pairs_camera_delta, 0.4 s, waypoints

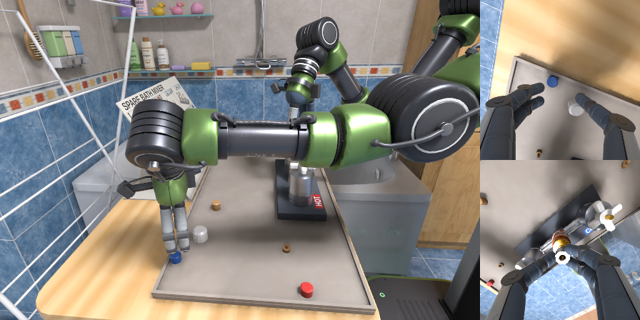R 148 -60 682, 5 90 44, 62 -37 69, 11, tips 0 -13 145, 12 15 146, -12 15 147. L -117 141 516, 2 90 43, -20 -42 89, 46, tips 0 32 145, 12 -32 147, -12 -31 146. Base. Camera 406, -3 -90 -43

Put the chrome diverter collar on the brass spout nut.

R: position x=+1 y=+19 z=+9 grip=-11 thumb thumb_x=+0 thumb_y=+7 thumb_z=-3 index index_x=+0 index_y=-5 index_z=-2 middle middle_x=+0 middle_y=-9 middle_z=-3 | L: position x=+0 y=+0 z=+0 grip=+1 thumb thumb_x=+0 thumb_y=+0 thumb_z=+0 index index_x=+0 index_y=-1 index_z=+0 middle middle_x=+0 middle_y=-1 middle_z=+0
